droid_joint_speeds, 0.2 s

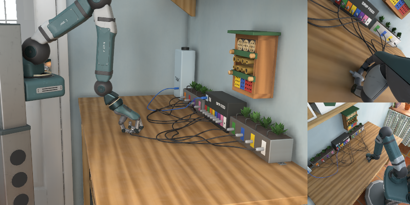R joints 48 45 139 -42 6, 337 -282 -5, 5 4 -100, 60 -80 0, 1, tips 17 35 105, 19 58 107, 7 45 62. Torso joints 703. Base. Camera -629 -1430 479, 67 71 -22, 73 -69 2

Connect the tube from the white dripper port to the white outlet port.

[0.00, 0.00, -0.01, 0.00, 0.02, 1.00, -0.001, 0.010, -0.001, 0.002, -0.010, -0.005, 0.000, 0.000, 0.000, -0.001, 0.000, 0.000, 0.00]
